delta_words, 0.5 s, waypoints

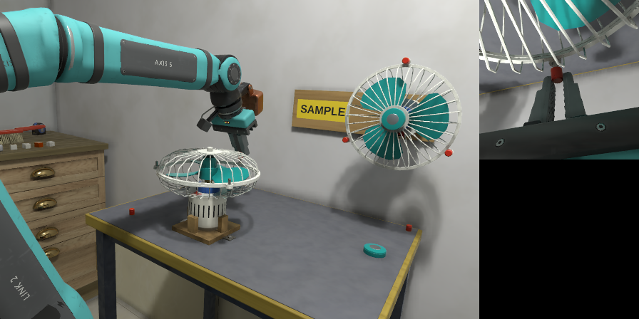R 15 151 858, 29 87 40, -81 0 59, 12. Camera 1185, 1 20 98, 100 -6 0

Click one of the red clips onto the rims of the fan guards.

R down 9 near 1 close 12
